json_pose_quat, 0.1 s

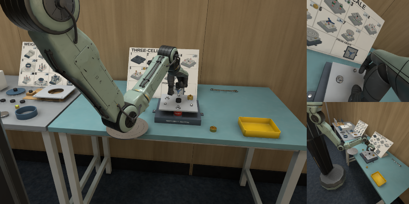R 653 289 958, 3 2 -100, 89 45 4, 23, tips 22 27 129, 22 85 130, 8 52 89, -14 48 79. Base. Camera 19 -536 1405, 47 77 -44, 86 -52 0
{"arm": {"position": [0.653, 0.289, 0.958], "rotation": [0.009, 0.526, 0.850, 0.016], "gripper": 0.023, "thumb": [0.022, 0.027, 0.129], "index": [0.022, 0.085, 0.130], "middle": [0.008, 0.052, 0.089], "ring": [-0.014, 0.048, 0.079]}, "base": [0.000, 0.000, 0.000]}

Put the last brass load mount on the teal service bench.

{"arm": {"position": [0.695, 0.262, 0.958], "rotation": [0.012, 0.527, 0.849, 0.018], "thumb": [0.022, 0.026, 0.129], "index": [0.022, 0.086, 0.131], "middle": [0.008, 0.052, 0.090]}}
